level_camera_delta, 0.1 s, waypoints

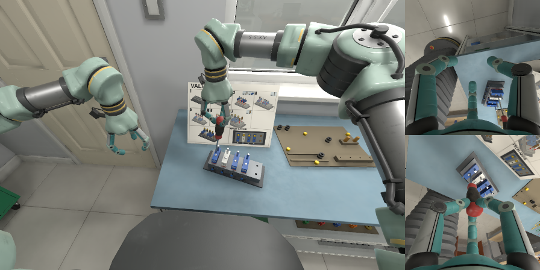R 56 354 412, 12 99 -6, 99 -12 0, 16, tips 0 -14 144, 13 9 144, -17 9 145. L -238 413 353, 0 100 0, -24 0 97, 63, tips 0 39 147, 34 -20 147, -34 -20 146. Base. Head 5 46. Camera 1393, 0 72 69, 100 0 0

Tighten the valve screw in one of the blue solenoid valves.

R499500496500405500485t500502499i487497494m515497494 L500500500i501501500m500500500 B500501500 E496500
